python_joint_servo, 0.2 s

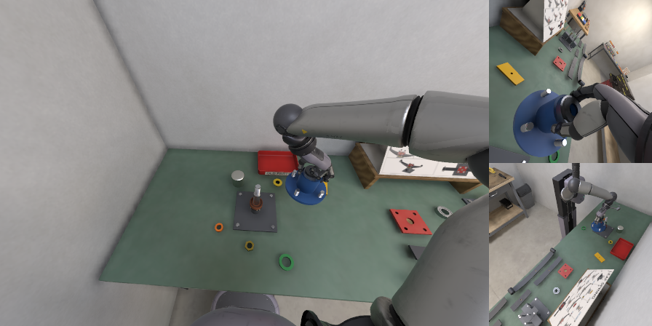R joints 143 24 40 104 118 98 -26, 437 -170 260, 0 0 -100, -24 -97 0, 49, tips 14 10 105, 20 73 106, 5 71 106, -9 36 47. Torso joints 835. Base. Head 4 49. Camera 131 2 646, 66 5 -75, 7 -100 0
arm.servo_j([2.491, 0.423, 0.692, 1.820, 2.060, 1.712, -0.450])
arm.gripper.move(0.049)
arm.move_thumb(0.014, 0.010, 0.105)
arm.move_index(0.020, 0.073, 0.106)
arm.move_middle(0.005, 0.071, 0.106)
arm.move_ring(-0.009, 0.036, 0.047)
torso.move(0.835)
base.move(0.000, 0.000, 0.000)
head.move(0.075, 0.849)

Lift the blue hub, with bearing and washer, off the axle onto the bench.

arm.servo_j([2.390, 0.459, 0.606, 1.891, 1.938, 1.583, -0.379])
arm.gripper.move(0.034)
arm.move_thumb(0.019, 0.059, 0.083)
arm.move_index(0.018, 0.042, 0.099)
arm.move_middle(0.004, 0.043, 0.096)
